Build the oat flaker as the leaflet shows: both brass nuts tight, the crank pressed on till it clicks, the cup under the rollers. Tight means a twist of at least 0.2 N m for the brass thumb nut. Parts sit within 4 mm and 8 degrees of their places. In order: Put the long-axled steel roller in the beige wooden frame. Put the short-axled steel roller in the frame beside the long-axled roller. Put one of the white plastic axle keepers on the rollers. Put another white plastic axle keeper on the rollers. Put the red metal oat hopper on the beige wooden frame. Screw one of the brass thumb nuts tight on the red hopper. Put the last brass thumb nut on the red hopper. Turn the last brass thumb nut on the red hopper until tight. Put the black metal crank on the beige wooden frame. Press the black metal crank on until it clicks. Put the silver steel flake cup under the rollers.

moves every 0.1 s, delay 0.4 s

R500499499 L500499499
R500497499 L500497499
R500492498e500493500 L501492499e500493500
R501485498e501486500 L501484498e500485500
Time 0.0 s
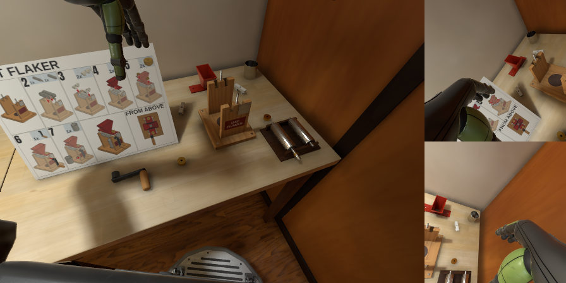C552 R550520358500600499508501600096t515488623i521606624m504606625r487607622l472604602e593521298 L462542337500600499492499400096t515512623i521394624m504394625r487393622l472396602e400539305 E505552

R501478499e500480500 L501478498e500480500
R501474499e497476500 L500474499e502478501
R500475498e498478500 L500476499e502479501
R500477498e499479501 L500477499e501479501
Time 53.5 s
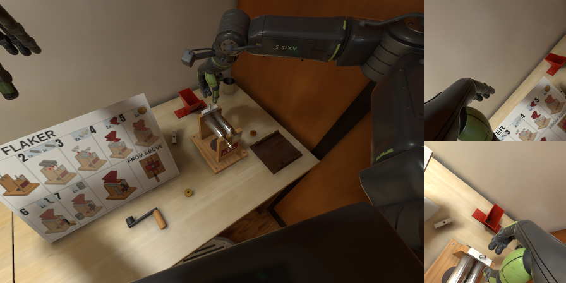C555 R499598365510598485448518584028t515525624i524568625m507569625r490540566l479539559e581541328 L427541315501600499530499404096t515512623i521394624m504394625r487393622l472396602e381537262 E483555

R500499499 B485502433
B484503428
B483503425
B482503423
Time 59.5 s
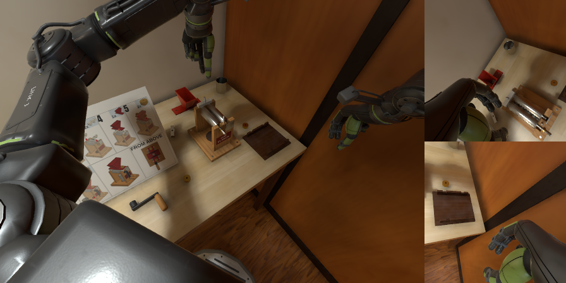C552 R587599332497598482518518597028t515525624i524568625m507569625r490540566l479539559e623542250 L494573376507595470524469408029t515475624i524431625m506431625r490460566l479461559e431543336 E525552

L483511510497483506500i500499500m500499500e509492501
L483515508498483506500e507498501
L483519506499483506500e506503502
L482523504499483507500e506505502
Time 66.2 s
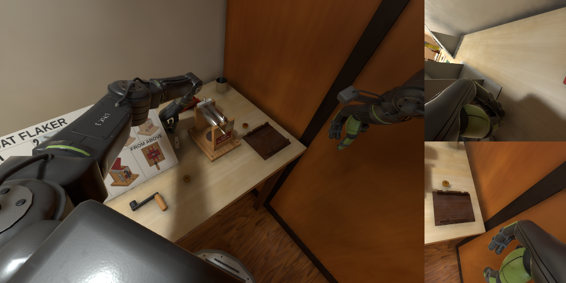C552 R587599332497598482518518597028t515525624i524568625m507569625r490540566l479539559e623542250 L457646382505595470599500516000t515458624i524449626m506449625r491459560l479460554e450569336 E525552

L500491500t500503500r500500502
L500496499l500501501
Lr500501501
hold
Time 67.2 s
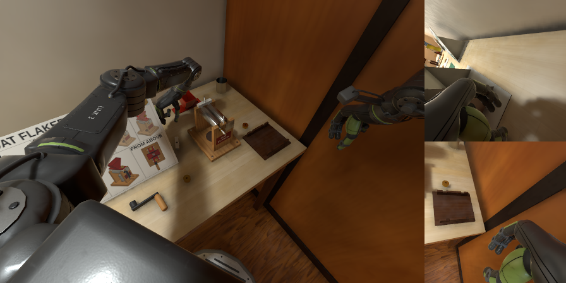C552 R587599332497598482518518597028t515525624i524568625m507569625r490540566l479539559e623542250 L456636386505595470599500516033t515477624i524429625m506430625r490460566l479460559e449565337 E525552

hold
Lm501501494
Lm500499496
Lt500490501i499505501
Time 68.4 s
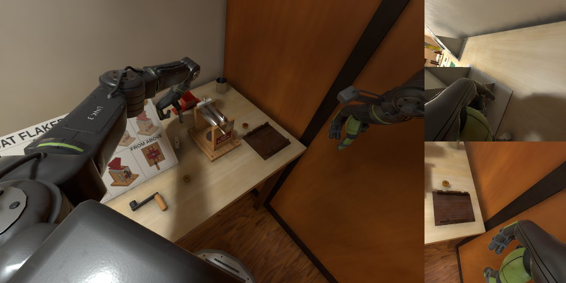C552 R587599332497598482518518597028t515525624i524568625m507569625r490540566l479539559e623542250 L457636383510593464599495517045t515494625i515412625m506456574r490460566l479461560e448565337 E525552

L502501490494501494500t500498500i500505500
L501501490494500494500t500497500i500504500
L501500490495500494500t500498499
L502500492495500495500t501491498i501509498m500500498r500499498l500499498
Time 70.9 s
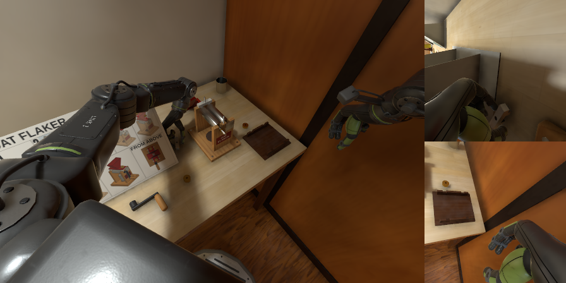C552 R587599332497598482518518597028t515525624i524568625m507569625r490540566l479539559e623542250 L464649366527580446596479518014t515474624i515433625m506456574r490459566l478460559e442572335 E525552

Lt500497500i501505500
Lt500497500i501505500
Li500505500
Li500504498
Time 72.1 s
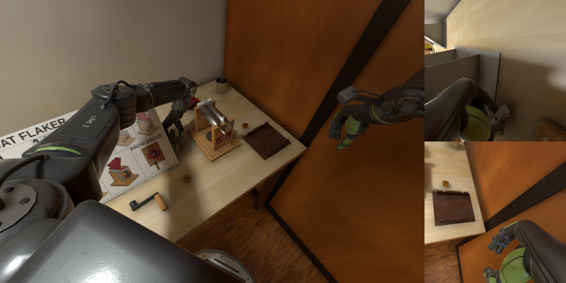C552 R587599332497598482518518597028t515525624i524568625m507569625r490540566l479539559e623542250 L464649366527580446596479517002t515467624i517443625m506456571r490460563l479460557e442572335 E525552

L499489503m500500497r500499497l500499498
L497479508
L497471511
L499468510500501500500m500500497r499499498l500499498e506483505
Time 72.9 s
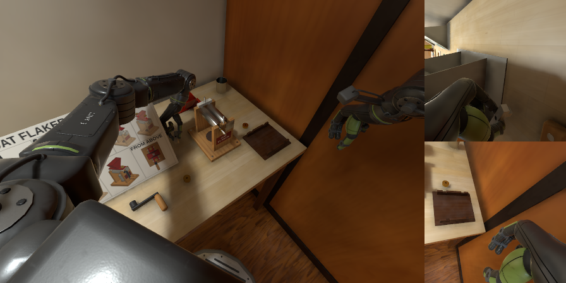C552 R587599332497598482518518597028t515525624i524568625m507569625r490540566l479539559e623542250 L463640371527580446596479517002t515466623i516443625m507456565r490459558l479459553e443567336 E525552

L524473492500517500500e514474504
L526474493500517500500e519473503
L529473494500518500500e524473501
L530474494500518500500e525477500
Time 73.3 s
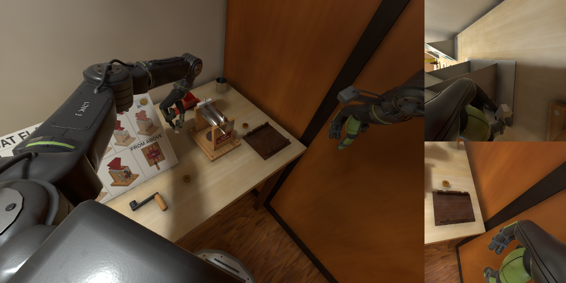C552 R587599332497598482518518597028t515525624i524568625m507569625r490540566l479539559e623542250 L468626371517580443598479500002t515466623i516443625m507455563r490457556l478458551e444557338 E525552

L530474494500518500500e526479499
L530474494500518500500e526480497
L530473494500518500500e526482496
L529474494500517500500e525484495
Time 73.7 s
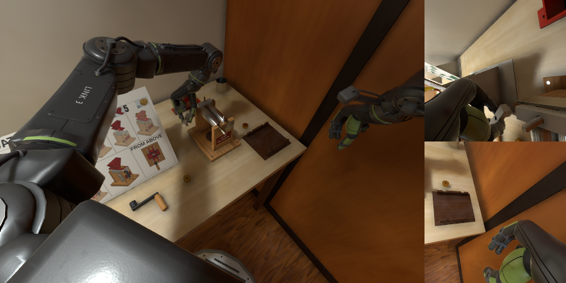C552 R587599332497598482518518597028t515525624i524568625m507569625r490540566l479539559e623542250 L480615369501580440594479474003t515466623i516443625m507455562r490457556l478458551e452545339 E525552

L529476493500518500500
L529479493500518500500
L529481493500518500500
L527485493500517500500
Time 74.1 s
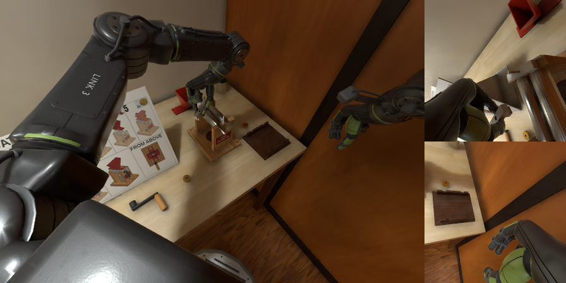C552 R587599332497598482518518597028t515525624i524568625m507569625r490540566l479539559e623542250 L492604367485580442584479449003t515466623i516443625m507455562r490457556l478458551e462536337 E525552

L523497494500515500500
L517510495500511500500
L509517497500506500500
L502518499
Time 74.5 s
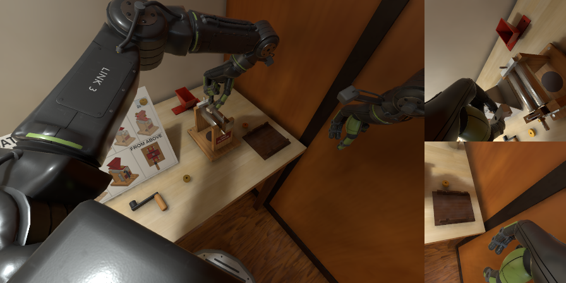C552 R587599332497598482518518597028t515525624i524568625m507569625r490540566l479539559e623542250 L505595364470580448567479428003t515466623i516443625m507455562r490457556l478458551e471532335 E525552

L498512499
L498504499
hold
hold
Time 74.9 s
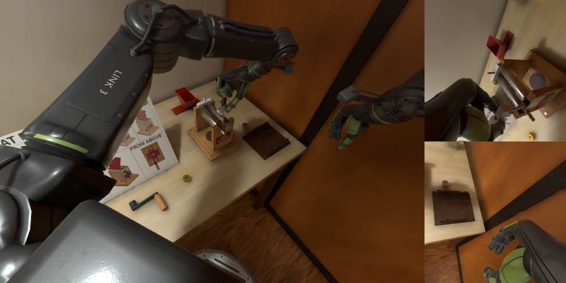C552 R587599332497598482518518597028t515525624i524568625m507569625r490540566l479539559e623542250 L511600363463580453556479420003t515466623i516443625m507455562r490457556l478458551e475535334 E525552

hold
hold
L498499500
hold
L498499500
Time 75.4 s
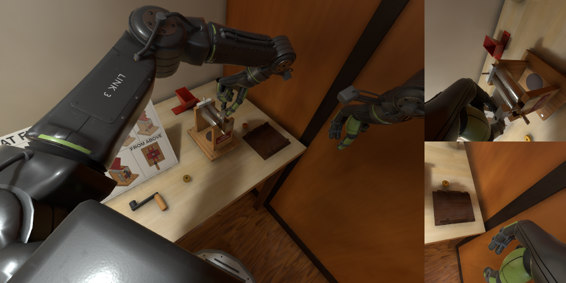C552 R587599332497598482518518597028t515525624i524568625m507569625r490540566l479539559e623542250 L511602363463580453556479420003t515466623i516443625m507455562r490457556l478458551e475536335 E525552

hold
hold
hold
L499500499503501501500
L498501498505501502500
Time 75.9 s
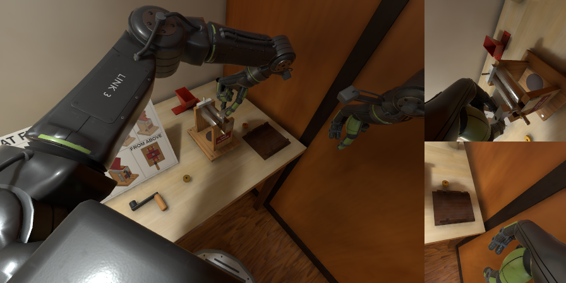C552 R587599332497598482518518597028t515525624i524568625m507569625r490540566l479539559e623542250 L511602364463580453557479420003t515466623i516443625m507455562r490457556l478458551e475536335 E525552

L499501498506501502500
L499500499506500502500
L499500499506500502500
L498501499505500502500e505498498
L498500499503500501500
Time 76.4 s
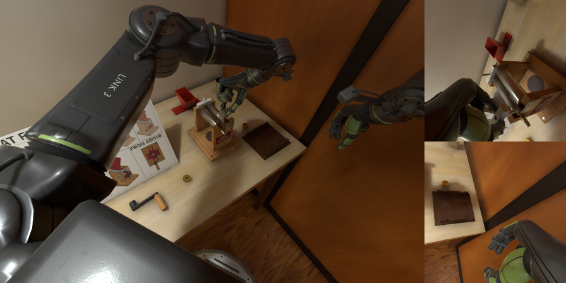C552 R587599332497598482518518597028t515525624i524568625m507569625r490540566l479539559e623542250 L510603363461582457556484419003t515466623i516443625m507455562r490457556l478458551e475536334 E525552

hold
hold
L499500499t503486496
L499502499
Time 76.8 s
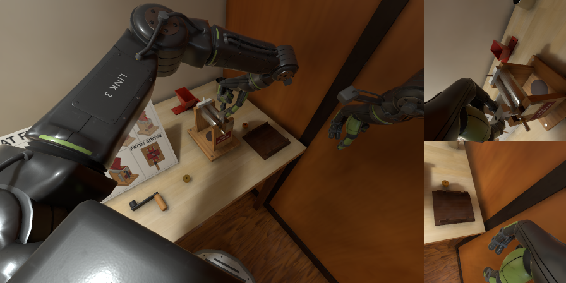C552 R587599332497598482518518597028t515525624i524568625m507569625r490540566l479539559e623542250 L510604364458583464556492418003t515466623i516443625m507455562r490457556l478458551e477535334 E525552

L500504499
L500504499
L500504499501501500500
L499504499
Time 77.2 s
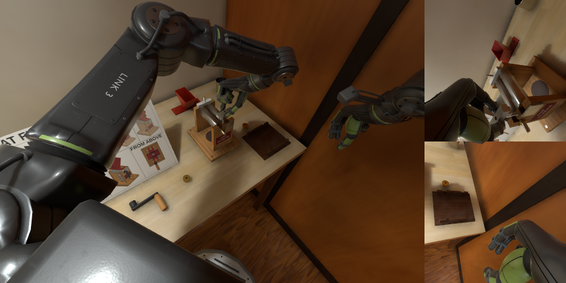C552 R587599332497598482518518597028t515525624i524568625m507569625r490540566l479539559e623542250 L510604364458583464556493418003t515467624i516443625m507455562r490457556l478458551e477535334 E525552

L499506499
L499499499
hold
L498499500
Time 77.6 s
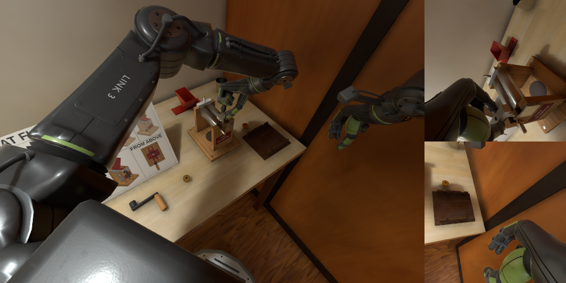C552 R587599332497598482518518597028t515525624i524568625m507569625r490540566l479539559e623542250 L511606364458584465556494417003t515467624i516443625m507455562r490457556l478458551e477536334 E525552

hold
hold
hold
L499494499
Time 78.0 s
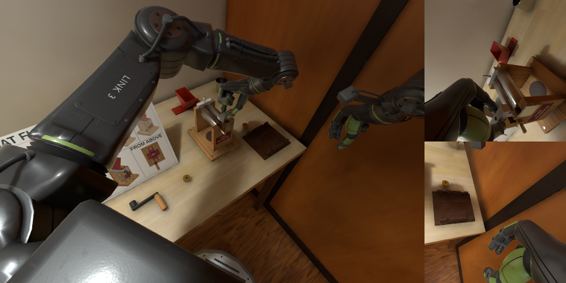C552 R587599332497598482518518597028t515525624i524568625m507569625r490540566l479539559e623542250 L511606364458584465556493417003t516467624i516444625m507455562r490457556l478458551e477536334 E525552

L499490499
L499491499
hold
hold
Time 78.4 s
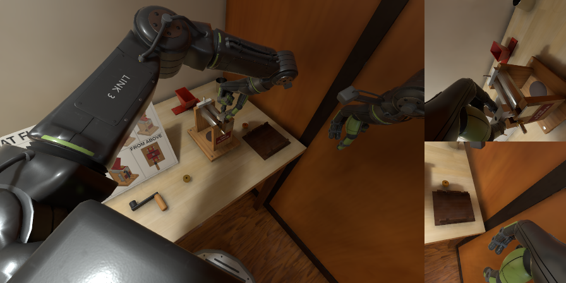C552 R587599332497598482518518597028t515525624i524568625m507569625r490540566l479539559e623542250 L511605364458584465556493417003t516467624i516444625m507455562r490457556l478458551e477536334 E525552

hold
L498501499500500499500
L498503499
L498504499499501499500
L498504500
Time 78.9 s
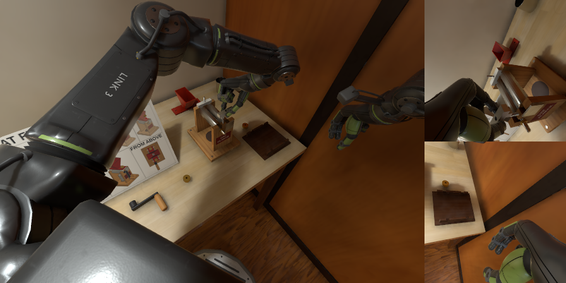C552 R587599332497598482518518597028t515525624i524568625m507569625r490540566l479539559e623542250 L511603364458584465556493417003t516467624i516444625m507455562r490457556l478458551e477534334 E525552

L499505500
L499505499
L499505499
L499499499
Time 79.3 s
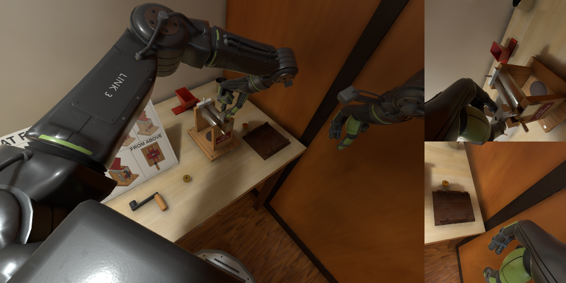C552 R587599332497598482518518597028t515525624i524568625m507569625r490540566l479539559e623542250 L510605364459584465555492417003t516467624i516444625m507455562r490457556l478458551e476535334 E525552

hold
hold
Lt502484495
hold
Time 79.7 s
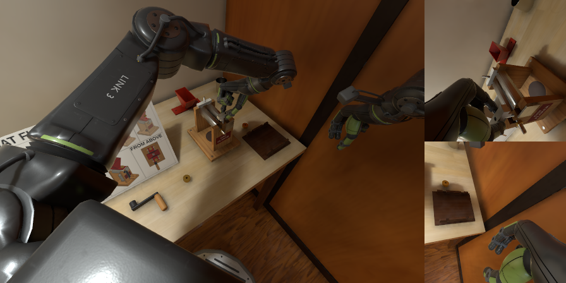C552 R587599332497598482518518597028t515525624i524568625m507569625r490540566l479539559e623542250 L511606364459584465555492417003t516467624i516444625m507455562r490457556l478458551e476536335 E525552

hold
hold
L498500499
hold
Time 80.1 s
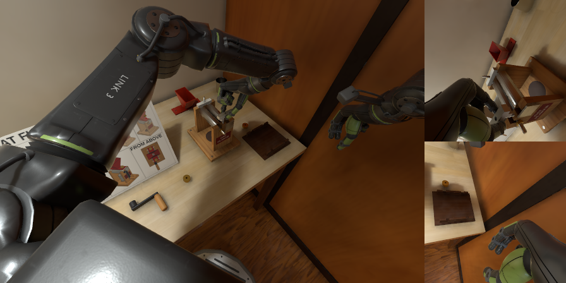C552 R587599332497598482518518597028t515525624i524568625m507569625r490540566l479539559e623542250 L511606364459584465555492417003t516467624i516444625m507455562r490457556l478458551e476536334 E525552

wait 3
L499499500
hold
L498498499
L499497497
L500498498
L500500499
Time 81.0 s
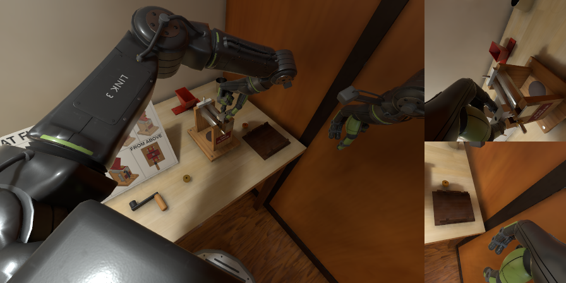C552 R587599332497598482518518597028t515525624i524568625m507569625r490540566l479539559e623542250 L511606364459584465555492417003t516467624i516444625m507455562r490457556l478458551e476536334 E525552

L499501499
L499501499t501484495
L499501499
L498501499
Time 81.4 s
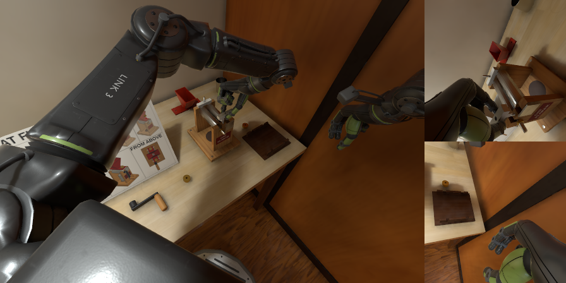C552 R587599332497598482518518597028t515525624i524568625m507569625r490540566l479539559e623542250 L511606364459584465555492417003t516467624i516444625m507455562r490457556l478458551e476536334 E525552

hold
L497499499500500499500
L498499499
hold
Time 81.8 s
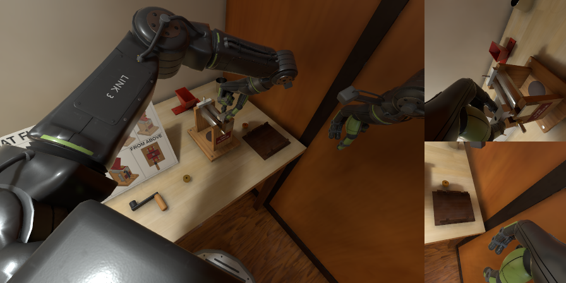C552 R587599332497598482518518597028t515525624i524568625m507569625r490540566l479539559e623542250 L511606364459584465555492417003t515467624i516444625m507455562r490457556l478458551e476536334 E525552

L499501499
hold
L499501499
L498501499
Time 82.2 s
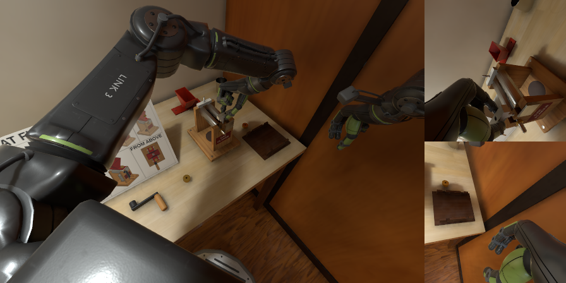C552 R587599332497598482518518597028t515525624i524568625m507569625r490540566l479539559e623542250 L511606364459584465555492417003t515467624i516444625m507455562r490457556l478458551e476536334 E525552

L497500500
L498499500
L499500500
hold
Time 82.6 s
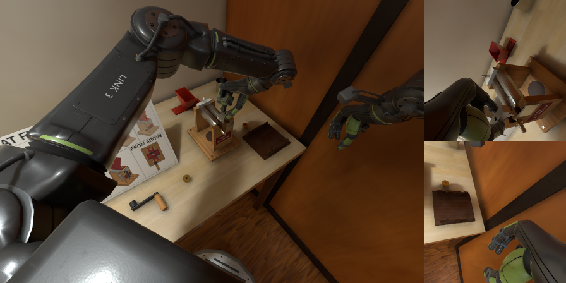C552 R587599332497598482518518597028t515525624i524568625m507569625r490540566l479539559e623542250 L511606364459584465555492417003t515467624i516444625m507455562r490457556l478458551e476536335 E525552

L499501499
hold
L498501499
L498500500
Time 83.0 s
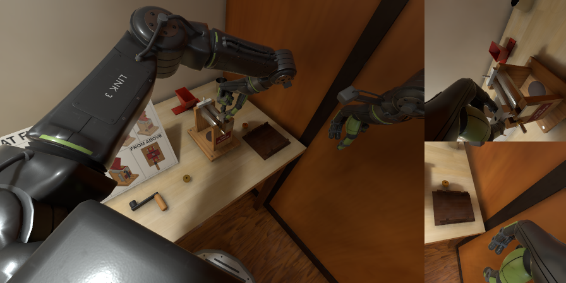C552 R587599332497598482518518597028t515525624i524568625m507569625r490540566l479539559e623542250 L510606364459584465555492417003t515467624i516444625m507455562r490457556l478458551e476536335 E525552

L499499500
L499500500
hold
L499501499
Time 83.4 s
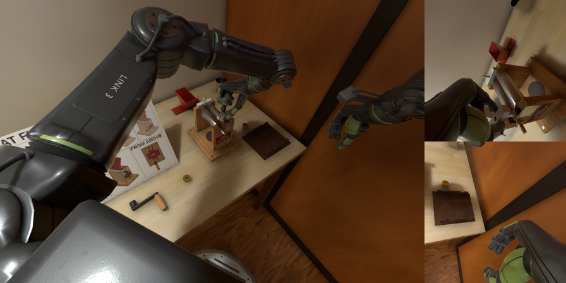C552 R587599332497598482518518597028t515525624i524568625m507569625r490540566l479539559e623542250 L510606364459584465555492417003t515467624i516444625m507455562r490457556l478458551e476536335 E525552

hold
L499500500
L499499499
hold
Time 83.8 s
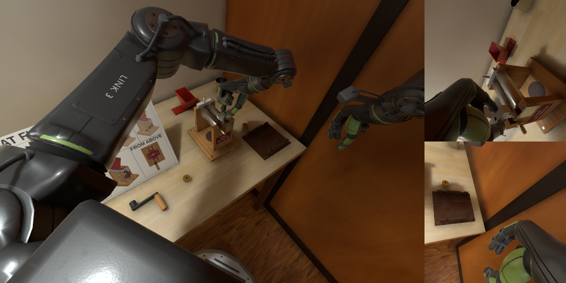C552 R587599332497598482518518597028t515525624i524568625m507569625r490540566l479539559e623542250 L511606364459584465555492417003t515467624i516444625m507455562r490457556l478458551e476536335 E525552

L499500499
L498501499
hold
L499501499
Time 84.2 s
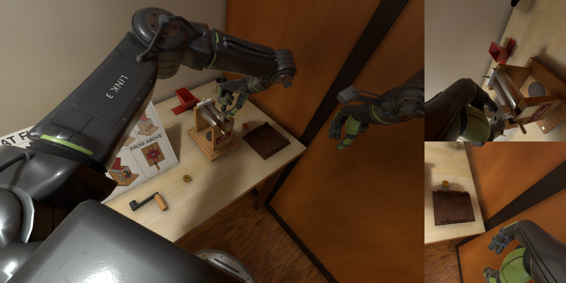C552 R587599332497598482518518597028t515525624i524568625m507569625r490540566l479539559e623542250 L511606364459584465555492417003t515467624i516444625m507455562r490457556l478458551e476536334 E525552

L500500499
L500500498
L498500499t504484495i503515494
hold
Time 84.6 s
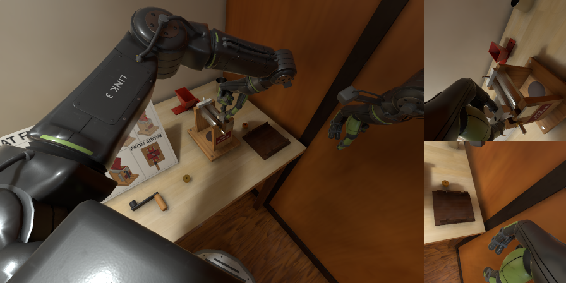C552 R587599332497598482518518597028t515525624i524568625m507569625r490540566l479539559e623542250 L511606364459584465555492417003t515467624i516444625m507455562r490457556l478458551e476537335 E525552

hold
L498501499
hold
L499500499
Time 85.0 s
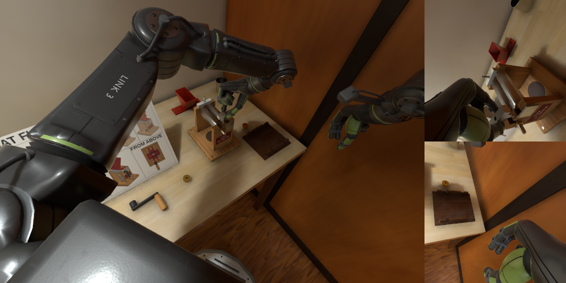C552 R587599332497598482518518597028t515525624i524568625m507569625r490540566l479539559e623542250 L511606364459584465555492417003t515467624i516444625m507455562r490457556l478458551e476536335 E525552

L500499497
L501499497
L500498498
L498498498
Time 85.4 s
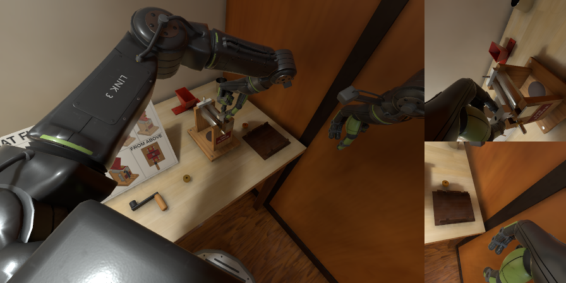C552 R587599332497598482518518597028t515525624i524568625m507569625r490540566l479539559e623542250 L511606364459584465555492417003t515467624i517444625m507455562r490457556l478458551e476536335 E525552

L497498497
L497499498
L498501499
hold
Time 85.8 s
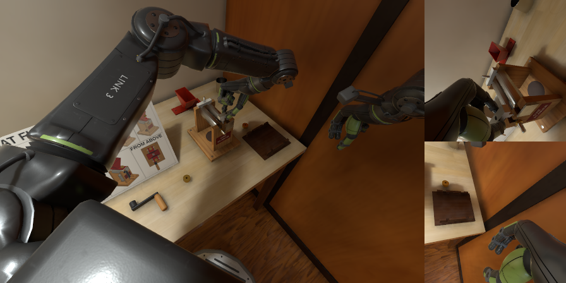C552 R587599332497598482518518597028t515525624i524568625m507569625r490540566l479539559e623542250 L511606364459584465555492417003t516467624i517443625m507455562r490457556l478458551e476536334 E525552

L499501499
hold
L499500499
L498499498
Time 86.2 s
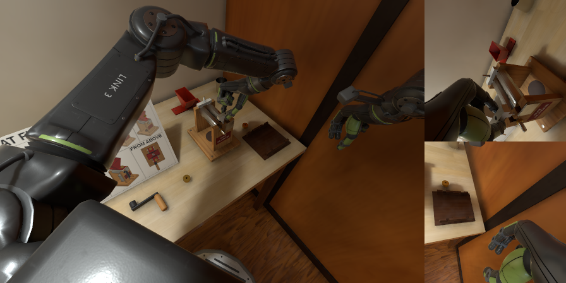C552 R587599332497598482518518597028t515525624i524568625m507569625r490540566l479539559e623542250 L511606363459584465555492417003t516467624i517443625m507455562r490457556l478458551e475536334 E525552

hold
L497498499
L497498500
L498499499
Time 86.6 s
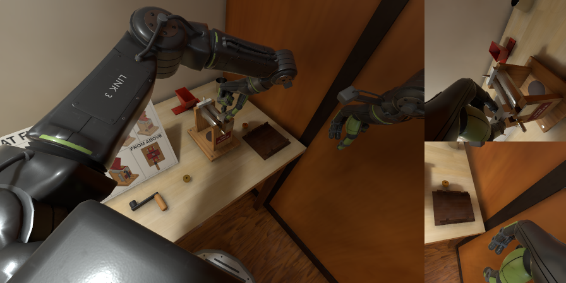C552 R587599332497598482518518597028t515525624i524568625m507569625r490540566l479539559e623542250 L511606363459584465555492417003t516467624i517443625m507455562r490457556l478458551e475536335 E525552

L499500499
L499501499
hold
L499501499
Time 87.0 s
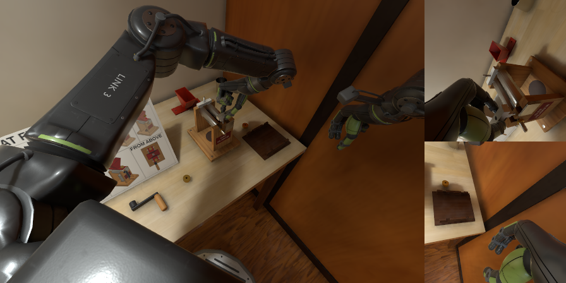C552 R587599332497598482518518597028t515525624i524568625m507569625r490540566l479539559e623542250 L510605363459584465555492417003t516467624i517443625m507455562r490457556l478458551e475536335 E525552

hold
L499500500
L498499501
hold
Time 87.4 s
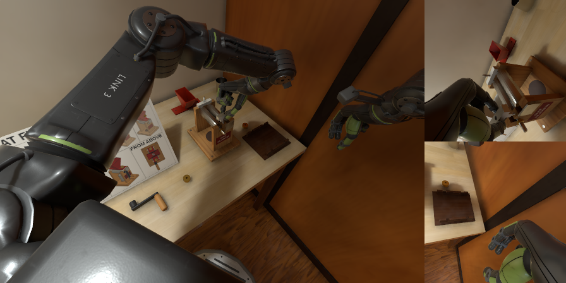C552 R587599332497598482518518597028t515525624i524568625m507569625r490540566l479539559e623542250 L510606363459584465555492417003t516467624i517443625m507455562r490457556l478458551e475536335 E525552

L498498500
L498498501
hold
L498500500
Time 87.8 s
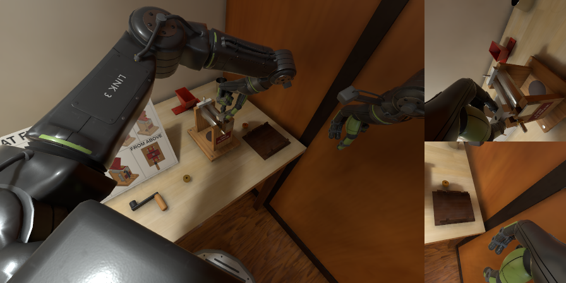C552 R587599332497598482518518597028t515525624i524568625m507569625r490540566l479539559e623542250 L510606364459584465555492417003t516467624i517443625m507455562r490457556l478458551e475536335 E525552

L499501499
hold
L499501499
L499501498
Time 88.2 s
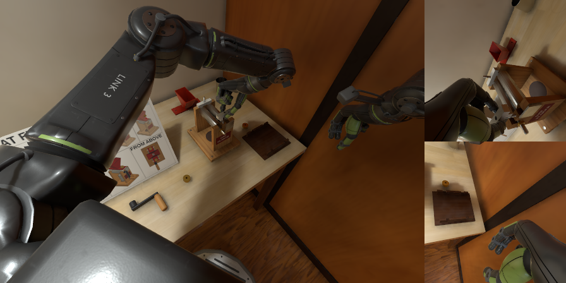C552 R587599332497598482518518597028t515525624i524568625m507569625r490540566l479539559e623542250 L510606364459584465555492417003t516467624i517443625m507455562r490457556l478458551e475536335 E525552

L500500498
L500499499
L499499500t504484494
L498500500
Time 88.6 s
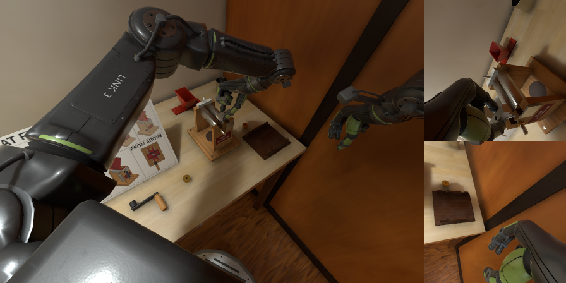C552 R587599332497598482518518597028t515525624i524568625m507569625r490540566l479539559e623542250 L510606364459584465555492417003t516467624i517443625m507455562r490457556l478458551e475537335 E525552

hold
L498501499
L499501499
L500500500
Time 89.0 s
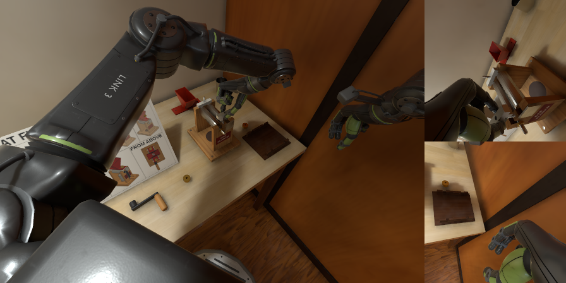C552 R587599332497598482518518597028t515525624i524568625m507569625r490540566l479539559e623542250 L510606364459584465555492417003t516467624i517443625m507455562r490457556l478458551e475537335 E525552

L499499500
L498500499
hold
hold
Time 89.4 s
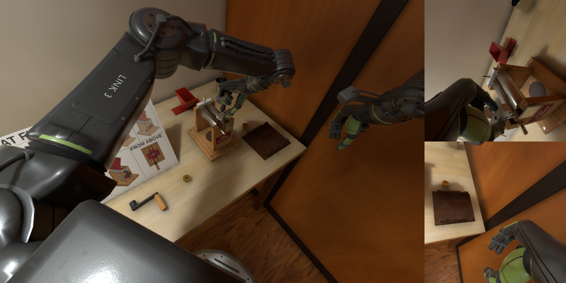C552 R587599332497598482518518597028t515525624i524568625m507569625r490540566l479539559e623542250 L510606365459584465555492417003t517467623i517443625m507455562r490457556l478458551e475537335 E525552

L498501499
L499501499
L501499499
L499499500
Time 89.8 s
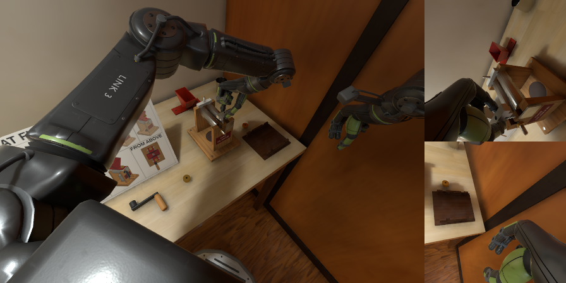C552 R587599332497598482518518597028t515525624i524568625m507569625r490540566l479539559e623542250 L510606365459584465555492417003t517467623i517443625m507455562r490457556l478458551e475537335 E525552

hold
L498500499
L498501499
hold
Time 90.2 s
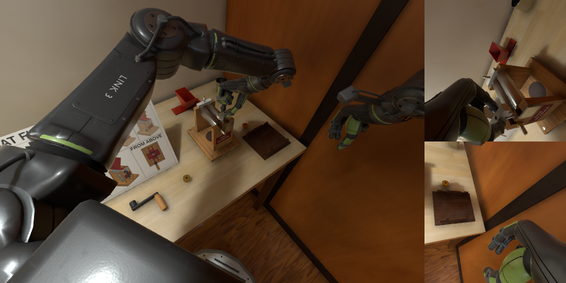C552 R587599332497598482518518597028t515525624i524568625m507569625r490540566l479539559e623542250 L510606365459584465555492417003t517467623i517443625m507455562r490457556l478458551e475537335 E525552

L499501499
L501500498
L502499498
hold
